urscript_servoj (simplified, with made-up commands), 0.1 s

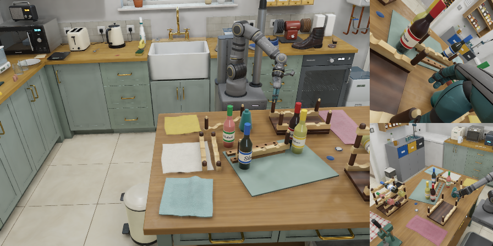R joints -26 -6 21 128 -49 53 98, 369 174 149, 8 -6 -100, 92 -38 9, 68, tips 12 -1 105, 20 80 106, 5 80 106. Torso joints 580. Base. Camera 1899 -311 908, -86 -2 -51, 0 100 -4
servoj([-0.4496, -0.1133, 0.3666, 2.2405, -0.8529, 0.9301, 1.7059])
rq_move(39)
set_thumb([0.012, -0.001, 0.105])
set_index([0.020, 0.080, 0.106])
set_middle([0.005, 0.080, 0.106])
set_torso([0.580])
set_base([0.000, 0.000, 0.0000])

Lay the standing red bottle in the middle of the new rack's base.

servoj([-0.4363, -0.1098, 0.3540, 2.2466, -0.9786, 0.8363, 1.5979])
rq_move(16)
set_thumb([0.013, -0.005, 0.105])
set_index([0.020, 0.083, 0.105])
set_middle([0.005, 0.083, 0.106])
